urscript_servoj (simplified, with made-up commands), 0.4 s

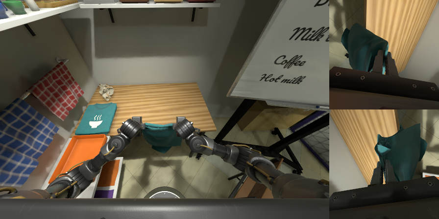R joints 33 20 -71 113 33 -93 -52, 523 -91 225, 62 0 -78, -78 0 -62, 7. L joints 17 21 -43 117 9 -88 -52, 525 156 223, 62 0 -78, 78 0 62, 8. Torso joints 936. Base. Head 0 49. Camera 128 0 829, 66 0 -75, 0 -100 0
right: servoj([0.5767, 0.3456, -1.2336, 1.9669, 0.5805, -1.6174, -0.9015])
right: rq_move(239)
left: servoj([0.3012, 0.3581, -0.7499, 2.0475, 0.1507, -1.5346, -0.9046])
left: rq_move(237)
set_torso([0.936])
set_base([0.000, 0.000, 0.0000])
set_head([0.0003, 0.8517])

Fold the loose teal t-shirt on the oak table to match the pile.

right: servoj([0.3281, 0.1064, -0.7797, 1.7304, 0.5130, -1.5812, -1.3038])
right: rq_move(245)
left: servoj([0.2088, 0.1151, -0.4555, 1.8131, 0.0951, -1.5574, -1.1929])
left: rq_move(238)
set_base([0.000, 0.000, 0.0003])
